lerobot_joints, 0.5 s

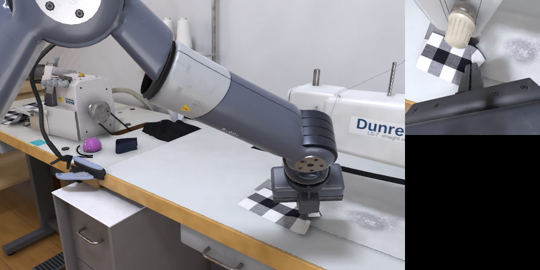R joints 80 50 68 42 46 -91, 275 -595 813, 53 -27 -80, -28 -95 13, 2. Torso joints 369. Camera -261 -347 1157, 94 -10 -33, -11 -99 -1
{"j1.pos": 79.7, "j2.pos": 50.4, "j3.pos": 68.0, "j4.pos": 41.5, "j5.pos": 45.5, "j6.pos": -91.3, "grip.pos": 1, "t1.pos": 368.9}

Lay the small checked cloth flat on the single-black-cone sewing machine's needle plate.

{"j1.pos": 81.4, "j2.pos": 55.1, "j3.pos": 60.8, "j4.pos": 40.3, "j5.pos": 51.4, "j6.pos": -95.2, "grip.pos": 0, "t1.pos": 369.0}
